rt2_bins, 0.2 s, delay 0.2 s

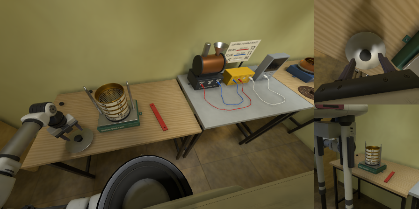R 620 388 76, 1 0 -100, 72 -70 1, 66. Base. Camera 246 -15 675, 63 -13 -77, -20 -98 0

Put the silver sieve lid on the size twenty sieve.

0 128 128 128 128 128 128 103 128 128 128
